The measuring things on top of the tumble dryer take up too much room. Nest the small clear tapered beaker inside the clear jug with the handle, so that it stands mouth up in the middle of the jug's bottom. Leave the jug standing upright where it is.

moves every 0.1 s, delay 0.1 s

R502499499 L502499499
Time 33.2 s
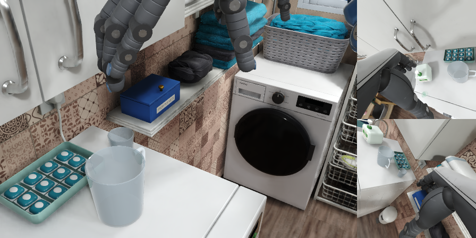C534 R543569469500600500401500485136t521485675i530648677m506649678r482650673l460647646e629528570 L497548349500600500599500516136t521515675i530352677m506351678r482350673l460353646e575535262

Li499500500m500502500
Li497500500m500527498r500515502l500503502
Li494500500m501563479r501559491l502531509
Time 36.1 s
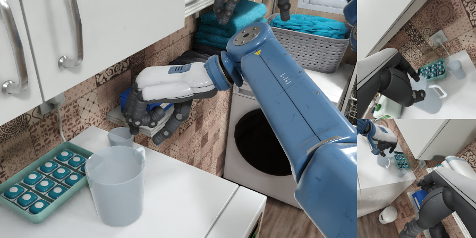C534 R543570469500600501401500485136t521485675i530648677m506649678r482650673l460647646e629527570 L478611400464593499592535482012t521458677i522412679m509438605r486443594l470444585e546566284

L480516530499505505500t500498500i500502500m500500501r499500500l500500499e485511526
L480513529499504504500m500500501l500500501e486510526
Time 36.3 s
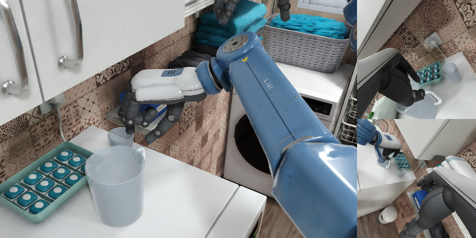C534 R543570469500600501401500485136t521485675i530648677m506649678r482650673l460647646e629527570 L473615407462592499590537478007t521456676i523418677m509438604r486443593l470444584e543568290

L481511528499503503500t500498501r500500501l500500501e486511528
L481509526499503503500t501493498i501506498m500500499r500500499l501500499e488508526
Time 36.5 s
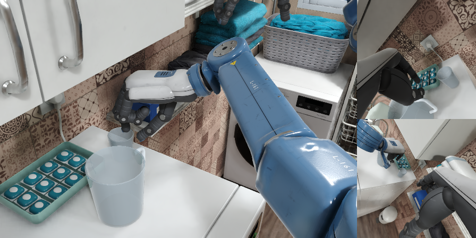C534 R543570469500600501401500485136t521485675i530648677m506649678r482650673l460647646e629527570 L469618413460592499589539476008t521456677i522415678m509438605r486443593l470444585e540569295

L482508524499503503500t501484495i502515495m500500495r500500496l501500496e489508526
L482508522499503503500t499500500i499498500m500500501r500500501l501500500e491508522
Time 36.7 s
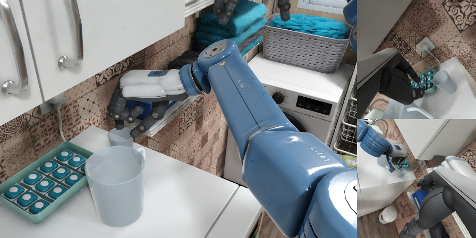C534 R543570469500600501401500485136t521485675i530648677m506649678r482650673l460647646e629527570 L465620419459591499588540473001t522451676i523419677m509438605r486443593l470444584e538570301

L484507521500503503500t499505502m500500502l500500502e492509521
L486507519500503503500e493508520
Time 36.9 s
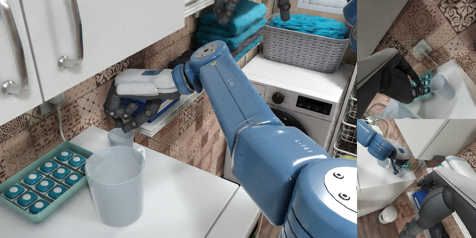C534 R543570469500600501401500485136t521485675i530648677m506649678r482650673l460647646e629527570 L461622424457590499587540471000t522448675i523420676m509438604r486443592l470445583e536572305

L488506516500502503500
L488505514500502503500
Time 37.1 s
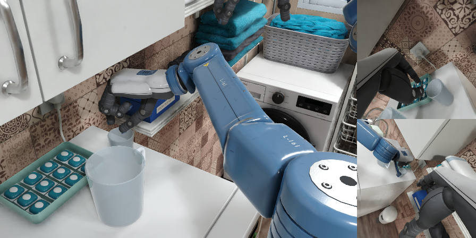C534 R543570469500600501401500485136t521485675i530648677m506649678r482650673l460647646e629527570 L458624428456590499586541469004t521452676i522415678m509438606r486443594l470444585e535573309

L490504512
L492504510500501502500
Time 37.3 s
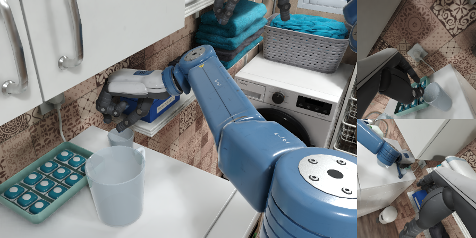C534 R543570469500600501401500485136t521485675i530648677m506649678r482650673l460647646e629527570 L455625432455589500584542467005t521452676i522415678m509438606r486443594l470444585e534574312

L494504508
L496503506500501501500
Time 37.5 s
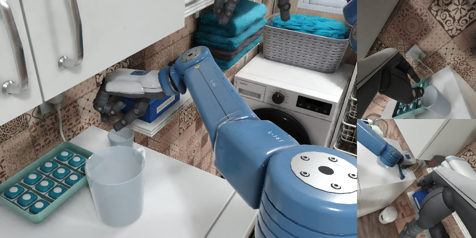C534 R543570469500600501401500485136t521485675i530648677m506649678r482650673l460647646e629527570 L454626434454589499584543467005t521452676i522415678m509438606r486443594l470444585e534575314

L497502503500501501500
L498500501
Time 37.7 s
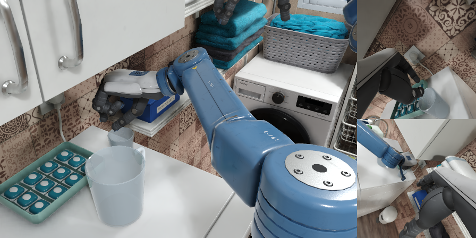C534 R543570469500600500401500485136t521485675i530648677m506649678r482650673l460647646e629527570 L453627435454589500584543466005t521452676i522415678m509438606r486443594l470444585e534576315

L500500500
hold
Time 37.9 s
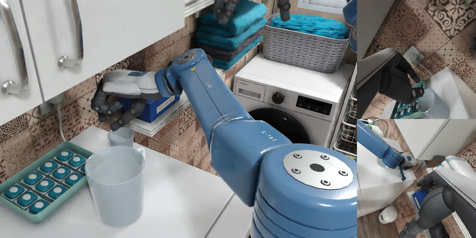C534 R543570469500600500401500485136t521485675i530648677m506649678r482650673l460647646e629527570 L452628436454589500583543466005t521452676i522415678m509438606r486443594l470444585e533576315

hold
hold
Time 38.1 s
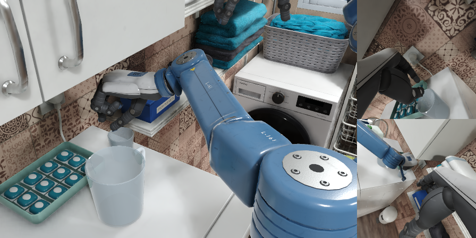C534 R543570469500600500401500485136t521485675i530648677m506649678r482650673l460647646e629527570 L452628436453589500583544466005t521452676i522415678m509438606r486443594l470444585e533576315

hold
L502498499
L503497498
hold
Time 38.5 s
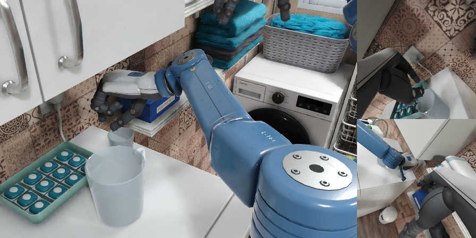C534 R543570469500600500401500485136t521485675i530648677m506649678r482650673l460647646e629527570 L452628436453589500583544466005t521452676i522415678m509438606r486443594l470444585e533576315

hold
hold
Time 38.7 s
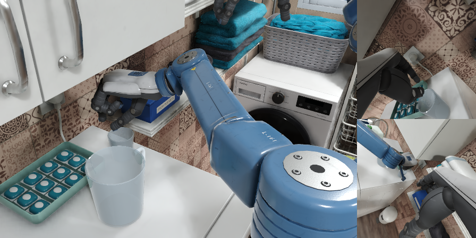C534 R543570469500600500401500485136t521485675i530648677m506649678r482650673l460647646e629527570 L452627436453588500583544466005t521452676i522415678m509438606r486443594l470444585e534576315

L503501498
L504504498e500501500
L504511497e499505503
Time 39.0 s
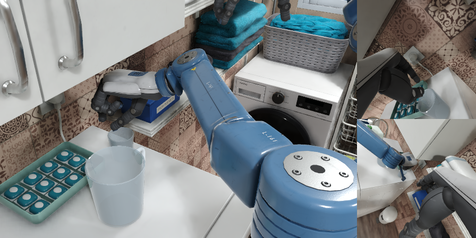C534 R543570469500600500401500485136t521485675i530648677m506649678r482650673l460647646e629527570 L453628436454589500583544466005t521452676i522415678m509438606r486443594l470444585e534576315

L503515498e499508503
L502515499e499510503
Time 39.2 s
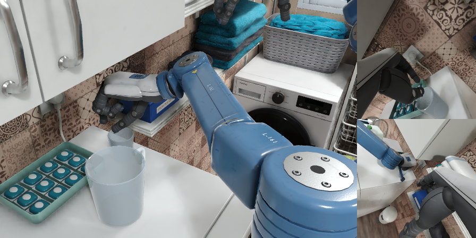C534 R543569469500600500401500485136t521485675i530648677m506649678r482650673l460647646e629527570 L453631435453588500583544466005t521452676i522415678m509438606r486443594l470444585e534578315

L501512499t500498500e499510503
L501507499t500495500i500503500
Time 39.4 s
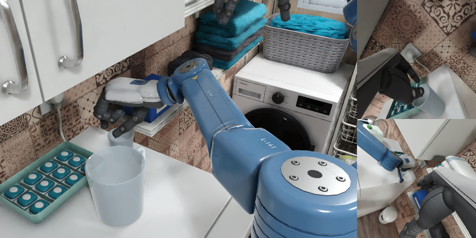C534 R543570469500600500401500485136t521485675i530648677m506649678r482650673l460647646e629527570 L453634435453589500583544466005t521452676i522415678m509438606r486443594l470444585e533579315

L502503499t500495500i500503501
L502500499t500495500i500503500
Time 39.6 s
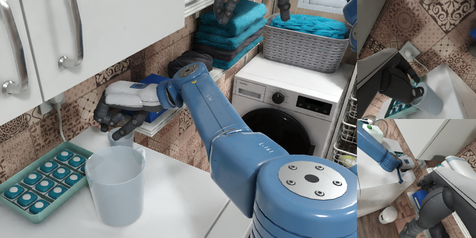C534 R543570469500600500401500485136t521485675i530648677m506649678r482650673l460647646e629527570 L453636435453589500583544466001t521449677i522416678m509438606r486443594l470444585e533580315

Lt500496500i501505500
Lt500496500i501505500
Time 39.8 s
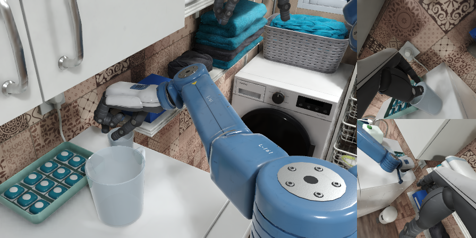C534 R543570469500600500401500485136t521485675i530648677m506649678r482650673l460647646e629527570 L453636435453588500583544466000t521447677i523418678m509438606r486443594l470444585e533580315

Lt500496500i501504500
Lt500499499i500501499
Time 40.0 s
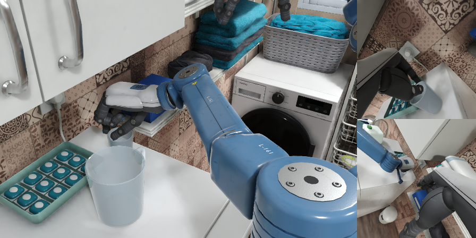C534 R543570469500600500401500485136t521485675i530648677m506649678r482650673l460647646e629527570 L453636435453588500583544466000t521445677i523421679m509438606r486443594l470444585e533580315

Lt500496498i500505498m500500498r500500498l501500498
L502498499t501492497i501509497m500501495r500500496l501500496
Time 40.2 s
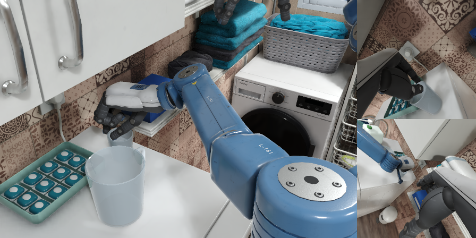C534 R543570469500600500401500485136t521485675i530648677m506649678r482650673l460647646e629527570 L453636435453589500583544466000t521445676i523421678m509438606r486443594l470444585e533580315

L505495498500500501500t501491497i502509497r500500496
L508490496501501503500m500500495r500500496l501499496
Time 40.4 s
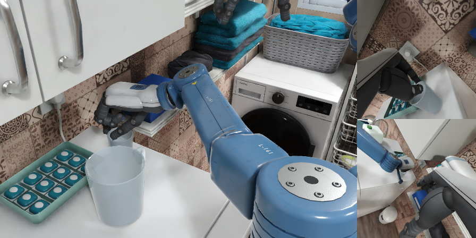C534 R543570469500600500401500485136t521485675i530648677m506649678r482650673l460647646e629527570 L453636435453588500583544466000t521444676i523422678m509439602r486443591l470444582e533580314

L513483492503501505500m500500495r500500496l501499496
L517477489505501507500r500500496
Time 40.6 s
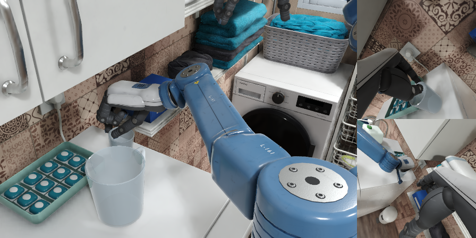C534 R543570469500600500401500485136t521485675i530648677m506649678r482650673l460647646e629527570 L455633435451587501582546466000t522444676i524423677m509439599r486443589l470444580e534580311

L522471486506501509500m500500496r500499496l500499497e507497476
L524466484507501510500i500506498m500500496r500499496l500499497
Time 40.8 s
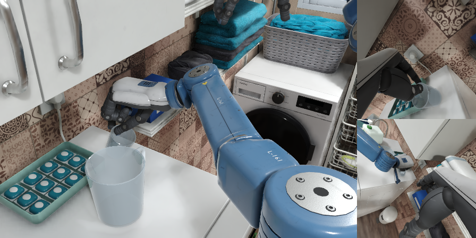C534 R543570469500600500401500485136t521485675i530648677m506649678r482650673l460647646e629527570 L458628432446584505579552467000t522444676i524424677m509439597r486443586l470443578e536580306

L527463481507501511500
L529462478508501511500m500500496r499499497l500499497e512500469
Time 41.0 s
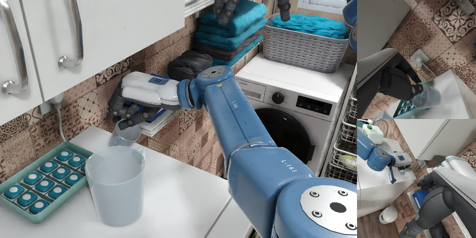C534 R543570468500600500401500485136t521485675i530648677m506649678r482650673l460647646e629528570 L463621429440579510574560469000t522444676i523424677m509438594r486443584l470442576e538580300

L528463474507501511500e514498467
L525463470507501510500m500499497r499498498l500499498e516500466
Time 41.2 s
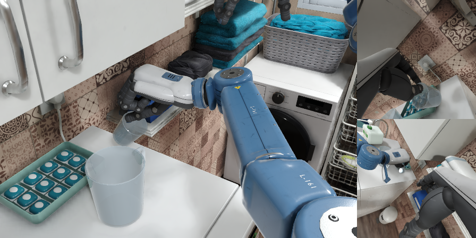C534 R543569469500600500401500485136t521485675i530648677m506649678r482650673l460647646e629528570 L468613425434573515569567473000t522444676i523424677m509438592r486442582l469442574e541579292

L521465466506501508500e520498463
L515465461505500506500m500498498r500498498l500499499e522493462
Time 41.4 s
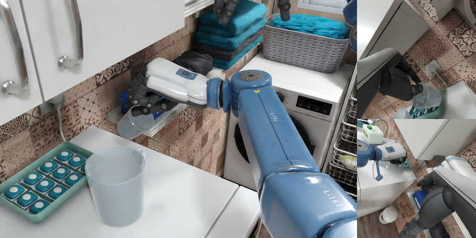C534 R543569469500600500401500485136t521485675i530648677m506649678r482650673l460647646e629527570 L473605419429568518564573475000t522444676i523424677m509438590r486441581l469441573e545579284

L507470458503500503500e525492460
L500469455502500501500e528487460
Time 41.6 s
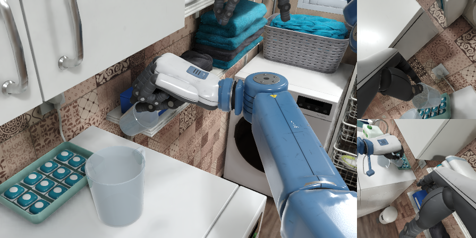C534 R543570469500600500401500485136t521485675i530648677m506649678r482650673l460647646e629527570 L475598411426564520560576478000t522444676i523424677m509436589r486440580l469440572e550577276

L492480453501500499500e530489461
L485487454500500498500e530490463
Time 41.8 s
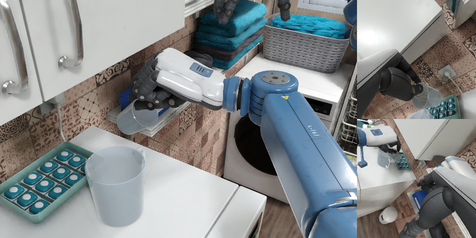C534 R543570469500600500401500485136t521485675i530648677m506649678r482650673l460647646e629528570 L475593402426564521560577478000t522444676i523424677m509436589r486440580l469440572e556574267

L482497459499500496500
L484502465498500495500
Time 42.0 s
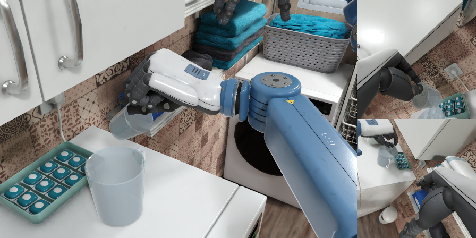C534 R543569469500600500401500485136t521485675i530648677m506649678r482650673l460647646e629528570 L471591392427566521562575478000t522444676i523424677m509436589r486440580l469440572e562573261

L489504476498500496500
L493503484499500497500
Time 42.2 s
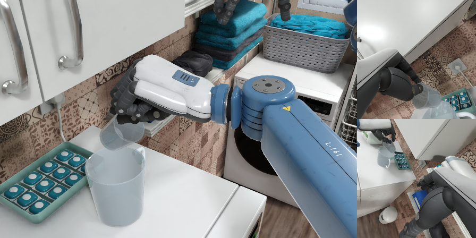C534 R543569468500600500401500485136t521485675i530648677m506649678r482650673l460647646e629528570 L467592386430569520565573477000t522444676i523424677m509436589r486440580l469440572e565572258

L498502493
hold
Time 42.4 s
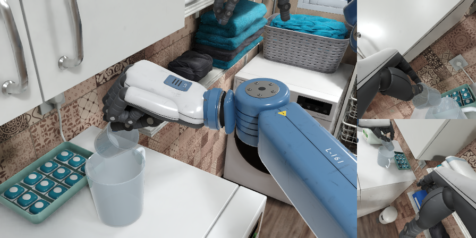C534 R543570469500600500401500485136t521485675i530648677m506649678r482650673l460647646e629528570 L466593383432570520566571476000t522444676i523424677m509436589r486440580l469440572e566572257

hold
hold
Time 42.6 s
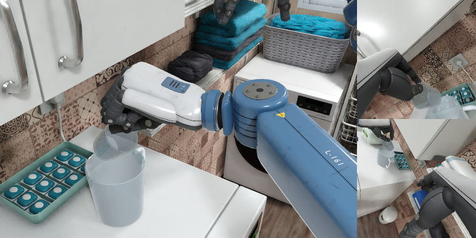C534 R543570469500600500401500485136t521485675i530648677m506649678r482650673l460647646e629528570 L466594383432570520566571476000t522444676i523424677m509436589r486440580l469440572e566572257

L499505501499500498500
L496512502498500495500e494492507
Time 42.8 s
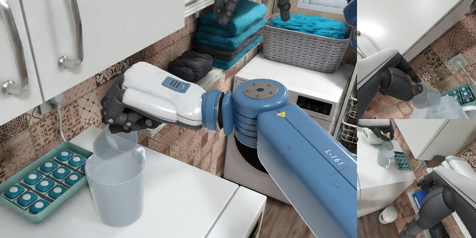C534 R543570469500600500401500485136t521485675i530648677m506649678r482650673l460647646e629528570 L466594383432570520566571476000t522444676i523424677m509436589r486440580l469440572e566572257

L493519504496501491500e491488511
L493522506495501489500e489488513
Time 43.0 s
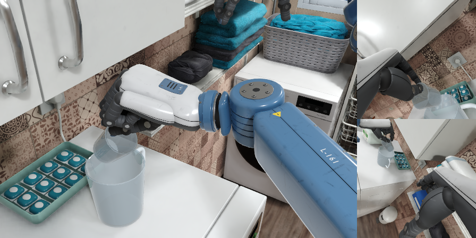C534 R543569469500600501401500485136t521485675i530648677m506649678r482650673l460647646e629528570 L464597384435574518569567475000t522444676i523424677m509436589r486440580l469440572e564569259

L493525506495501487500e488487515
L494524504494500487500
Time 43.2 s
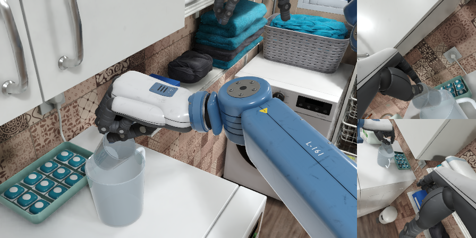C534 R543570469500600501401500485136t521485675i530648677m506649678r482650673l460647646e629528570 L463603386442580516575560471000t522444676i523424677m509436589r486440580l469440572e562567262

L496523503494500487500
L497523502494500487500
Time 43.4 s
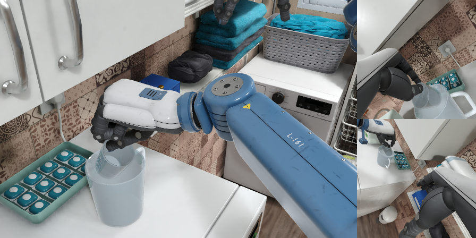C534 R543570469500600500401500485136t521485675i530648677m506649678r482650673l460647646e629528570 L462609386450586512580551469000t522444676i523424677m509436589r486440580l469440572e559564265

L497524500494500488500e489488517
L498524500495500488500t502491497i501505498r500499500e489490517
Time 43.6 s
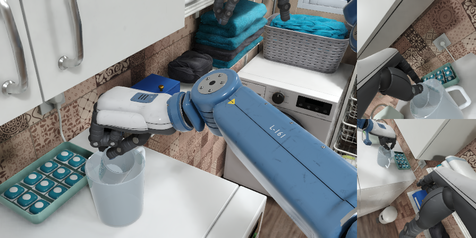C534 R543570469500600501401500485136t521485675i530648677m506649678r482650673l460647646e629528570 L461615387458591509584542467000t522444676i523424677m509436589r486440580l469440572e557562269

L499524500495500490500e489495516
L499524500496500491500e490500513
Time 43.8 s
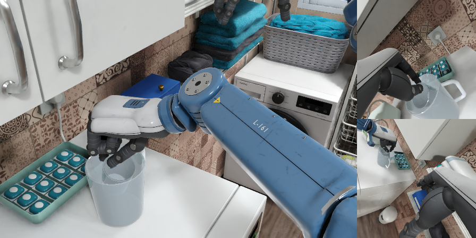C534 R543569469500600501401500485136t521485675i530648677m506649678r482650673l460647646e629528570 L461620387466594505588533465000t522443676i523424677m509436589r486440580l469440572e555560272

L500523499497500494500e491502512
L501519499498500496500e493506508
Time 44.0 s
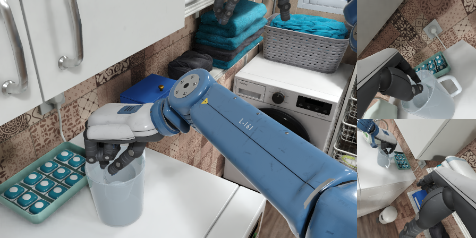C534 R543570469500600500401500485136t521485675i530648677m506649678r482650673l460647646e629528570 L460626387472596502590527465000t522443676i524424677m509436589r486439580l469440572e554560274

L502512499e495507505
L502508498t501494498i501504499
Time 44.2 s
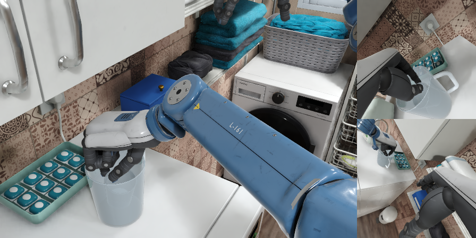C534 R543570469500600500401500485136t521485675i530648677m506649678r482650673l460647646e629528570 L461630387474597501590524464000t522443676i524424677m509436589r486439580l469440572e553562274

L502504498500500500500t500498500i500501500
L502503499t500501500i500499500
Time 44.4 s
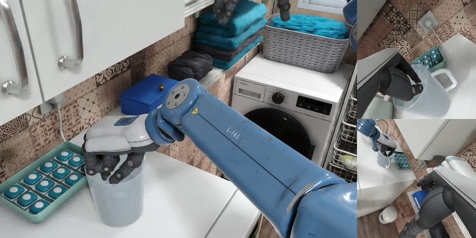C534 R543570469500600500401500485136t521485675i530648677m506649678r482650673l460647646e629528570 L461631387474597501590524464000t522443676i524423677m509436589r486439580l469440572e553562274

L501501499
Lt500501500
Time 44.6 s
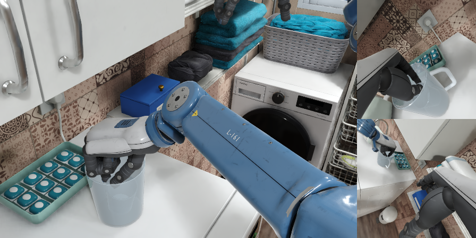C534 R543569469500600500401500485136t521485675i530648677m506649678r482650673l460647646e629528570 L461632387475597501590524464000t522445676i524422677m509436589r486439580l469440572e553563275

Lt500501500i499499500
Lt500502500i499498500
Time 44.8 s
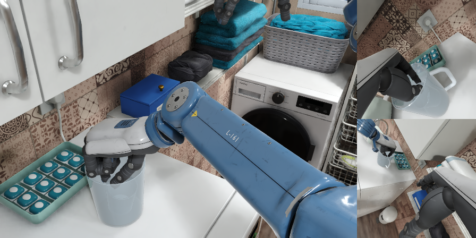C534 R543570469500600500401500485136t521485675i530648677m506649678r482650673l460647646e629528570 L460632387475597501590524464000t522445676i524422677m509436589r486439580l469440572e553563275

Li499497500
Li500498500
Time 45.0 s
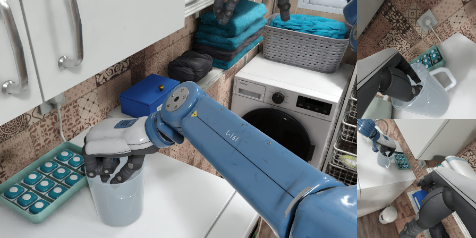C534 R543570469500600500401500485136t521485675i530648677m506649678r482650673l460647646e629528570 L460632387475597501590524464000t522446676i523421677m509436589r486439580l469440572e553563274

hold
hold
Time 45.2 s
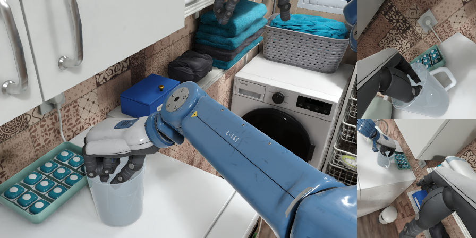C534 R543570469500600500401500485136t521485675i530648677m506649678r482650673l460647646e629528570 L461632387475597501590524464000t522447676i523420677m509436589r486439580l469440572e553563274

hold
hold
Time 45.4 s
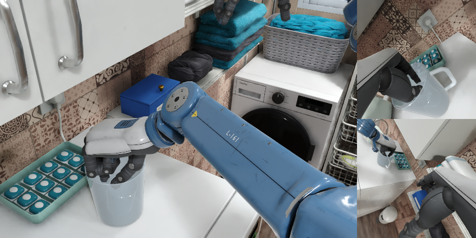C534 R543570469500600500401500485136t521485675i530648677m506649678r482650673l460647646e629528570 L461632387475597501590524464000t522447676i523420677m509436589r486439580l469440572e553563274

hold
hold
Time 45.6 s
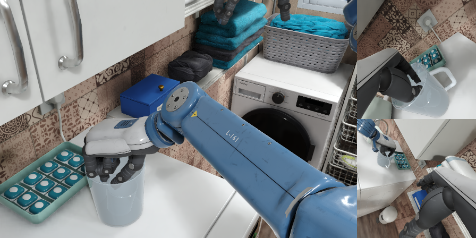C534 R543570469500600500401500485136t521485675i530648677m506649678r482650673l460647646e629528570 L460632387475597501590524464000t522447676i523420677m509436589r486439580l469440572e553563274

hold
hold
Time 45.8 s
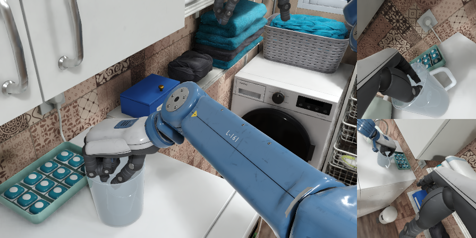C534 R543570469500600500401500485136t521485675i530648677m506649678r482650673l460647646e629528570 L460632387475597501590524464000t522447676i523420677m509436589r486439580l469440572e553563274

hold
hold
